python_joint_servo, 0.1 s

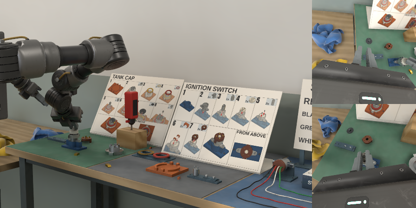R joints 95 12 -118 117 -38 -54 -33, 542 3 91, 67 39 -64, 51 -86 1, 11. L joints 83 46 -82 126 -74 -44 -31, 573 227 158, 70 -15 -70, -21 -98 0, 14. Torso joints 759. Base. Camera -707 -1482 491, 75 64 -16, 65 -76 1
right.servo_j([1.654, 0.216, -2.068, 2.045, -0.668, -0.946, -0.582])
right.gripper.move(0.011)
left.servo_j([1.446, 0.798, -1.426, 2.205, -1.287, -0.764, -0.544])
left.gripper.move(0.014)
torso.move(0.759)
base.move(0.000, 0.000, 0.000)

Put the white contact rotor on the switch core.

right.servo_j([1.647, 0.217, -2.071, 2.040, -0.656, -0.950, -0.596])
right.gripper.move(0.000)
